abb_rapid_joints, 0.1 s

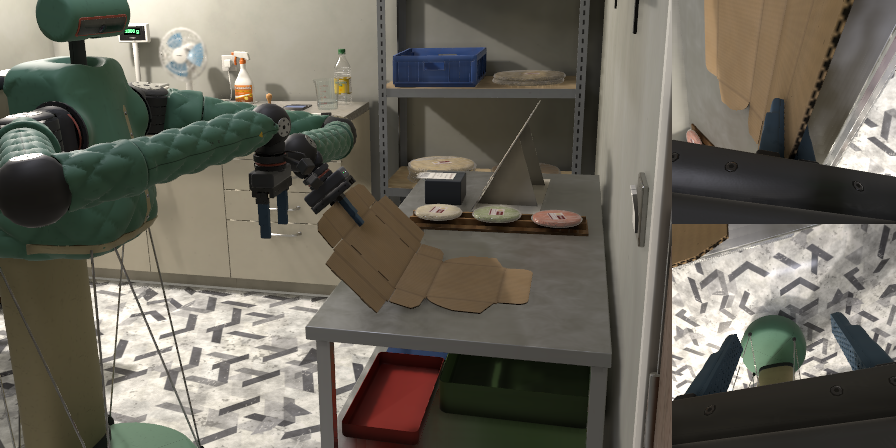R joints 94 56 -88 124 94 -93 67, 635 -224 182, 0 0 -100, 1 -100 0, 90. L joints 77 30 -81 119 40 -94 -6, 750 -11 130, 64 1 -77, -77 -1 -64, 3. Torso joints 645. Base. Camera 1244 -1705 666, -29 91 -29, 95 29 -4
T_ROB_R: MoveAbsJ [93.9,55.9,-88.3,123.7,94.1,-93.0,67.2], vmax, fine, tool0;
T_ROB_R: g_MoveTo 90.1;
T_ROB_L: MoveAbsJ [76.6,30.0,-81.1,118.6,40.3,-94.5,-6.1], vmax, fine, tool0;
T_ROB_L: g_MoveTo 3.0;
Set_torso [644.8];
Set_base [0.0,0.0,0.0];

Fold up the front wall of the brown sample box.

T_ROB_L: MoveAbsJ [77.7,28.8,-77.2,112.3,52.8,-95.2,-11.3], vmax, fine, tool0;
T_ROB_L: g_MoveTo 0.0;
